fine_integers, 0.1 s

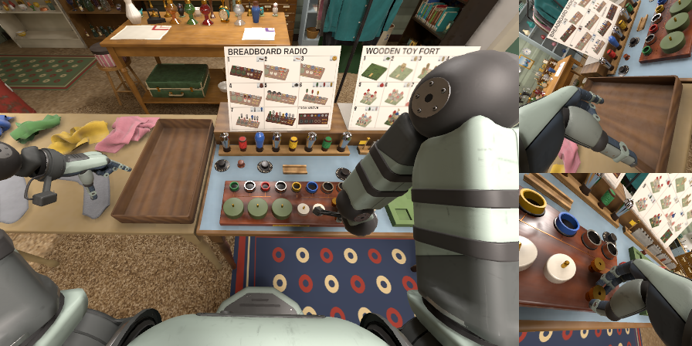R 393 -250 812, 0 1 -100, 86 -51 -1, 17, tips 12 24 104, 20 55 105, 5 53 104, -9 36 47. L 402 387 975, 0 0 -100, -86 50 0, 61, tips 12 11 103, 13 -89 104, 5 -36 62, -9 -34 55. Base. Camera 126 3 1396, 59 1 -80, 2 -100 0
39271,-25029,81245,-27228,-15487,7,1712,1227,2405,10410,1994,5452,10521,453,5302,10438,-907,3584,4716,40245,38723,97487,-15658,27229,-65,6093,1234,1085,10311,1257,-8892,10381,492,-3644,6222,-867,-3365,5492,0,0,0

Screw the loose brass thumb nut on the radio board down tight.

39251,-25095,81205,-29773,-9749,-4,224,1448,4142,9845,1827,4472,10214,517,4686,10261,-910,3592,4718,40245,38681,97512,-15652,27227,-57,6134,1240,1083,10315,1260,-8978,10365,494,-3645,6234,-870,-3368,5459,9,5,2
